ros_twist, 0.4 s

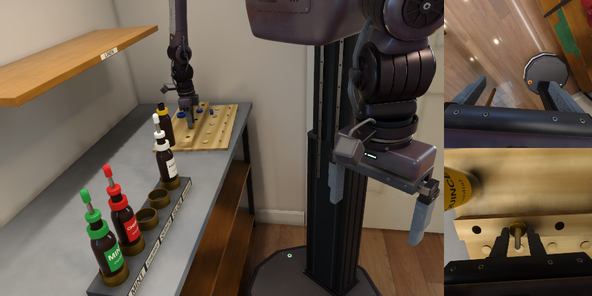R 88 -562 65, 0 0 -100, -69 -73 0, 30. L 336 364 297, 0 0 -100, 0 -100 0, 110. Base. Camera 705 550 637, -49 -72 -49, -79 61 -11

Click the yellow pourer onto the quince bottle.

right_twist: {linear: {x: -0.001, y: 0.003, z: -0.002}, angular: {x: 0.00, y: 0.00, z: 0.00}}
right_gripper: {position: 0.000}
left_twist: {linear: {x: -0.001, y: 0.001, z: 0.000}, angular: {x: 0.00, y: 0.00, z: 0.00}}
left_gripper: {position: 0.110}
cmd_vel: {linear: {x: 0.000, y: 0.000}, angular: {z: 0.000}}
